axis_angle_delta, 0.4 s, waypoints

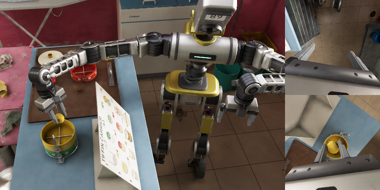R 442 -569 244, 13 23 -96, 88 -48 0, 36. L 379 137 265, 0 0 -100, 0 100 0, 110. Base. Camera 1161 -170 1189, -68 -6 -73, -12 99 3

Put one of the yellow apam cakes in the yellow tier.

right position: 0.0 0.0 -11.0; rotation: 0.12 0.99 -0.10 0.5; gripper: 3.5
left position: 0.0 0.0 0.0
base: 0.0 0.0 0.0
